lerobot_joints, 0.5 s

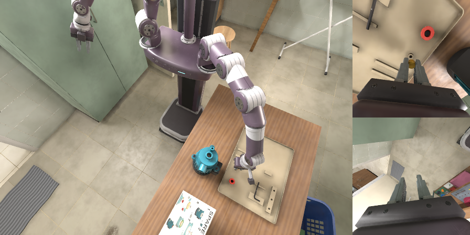R joints 42 -18 37 111 -1 25 -79, 327 -428 420, 31 -29 -90, -54 73 -42, 30. L joints 49 81 2 61 0 35 152, 392 575 64, 1 1 -100, 36 -93 -1, 18. Torso joints 815. Base. Camera 684 369 1004, -37 -25 -89, -50 87 -3
{"right_j1.pos": 42.0, "right_j2.pos": -18.4, "right_j3.pos": 36.8, "right_j4.pos": 111.2, "right_j5.pos": -0.6, "right_j6.pos": 25.1, "right_j7.pos": -79.2, "right_grip.pos": 32, "left_j1.pos": 49.3, "left_j2.pos": 80.8, "left_j3.pos": 2.4, "left_j4.pos": 61.2, "left_j5.pos": -0.2, "left_j6.pos": 34.6, "left_j7.pos": 151.9, "left_grip.pos": 20, "t1.pos": 814.7, "forward.pos": 0.0, "left.pos": 0.0, "turn_left.pos": 0.0}

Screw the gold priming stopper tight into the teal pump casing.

{"right_j1.pos": 42.0, "right_j2.pos": -18.4, "right_j3.pos": 36.8, "right_j4.pos": 111.2, "right_j5.pos": -0.6, "right_j6.pos": 25.2, "right_j7.pos": -79.2, "right_grip.pos": 32, "left_j1.pos": 44.6, "left_j2.pos": 56.3, "left_j3.pos": 6.3, "left_j4.pos": 82.9, "left_j5.pos": 0.1, "left_j6.pos": 34.0, "left_j7.pos": 152.9, "left_grip.pos": 0, "t1.pos": 814.6, "forward.pos": -0.1, "left.pos": 0.0, "turn_left.pos": 0.0}
